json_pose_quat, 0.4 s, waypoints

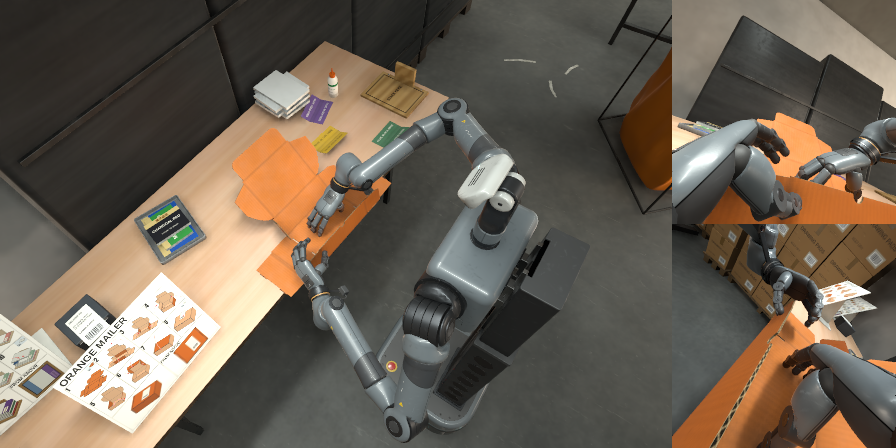R 531 -22 916, 10 1 -100, 13 99 2, 96, tips 17 -12 121, 29 106 123, 6 109 124, -18 108 121. L 484 115 973, 38 -88 -28, -85 -21 -49, 52, tips 15 -13 123, 27 -81 125, 6 -81 125, -16 -81 121. Base. Camera 11 598 2237, 32 -40 -86, -82 -57 -4
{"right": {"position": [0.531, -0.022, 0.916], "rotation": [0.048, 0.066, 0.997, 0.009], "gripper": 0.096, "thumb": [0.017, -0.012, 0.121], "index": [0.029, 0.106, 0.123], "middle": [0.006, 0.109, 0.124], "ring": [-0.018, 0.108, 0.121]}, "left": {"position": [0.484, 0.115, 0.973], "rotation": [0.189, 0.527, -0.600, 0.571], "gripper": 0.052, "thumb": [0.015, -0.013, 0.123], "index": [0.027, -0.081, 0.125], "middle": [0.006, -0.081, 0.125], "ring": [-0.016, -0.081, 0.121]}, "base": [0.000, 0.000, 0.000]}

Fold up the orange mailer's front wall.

{"right": {"position": [0.528, -0.021, 0.906], "rotation": [0.042, 0.066, 0.997, 0.011], "gripper": 0.089, "thumb": [0.019, -0.009, 0.123], "middle": [0.006, 0.104, 0.126]}, "left": {"position": [0.453, 0.142, 0.953], "rotation": [0.192, 0.493, -0.595, 0.605], "gripper": 0.048, "thumb": [0.017, -0.018, 0.123], "index": [0.027, -0.079, 0.125], "middle": [0.006, -0.080, 0.125], "ring": [-0.015, -0.075, 0.121]}}
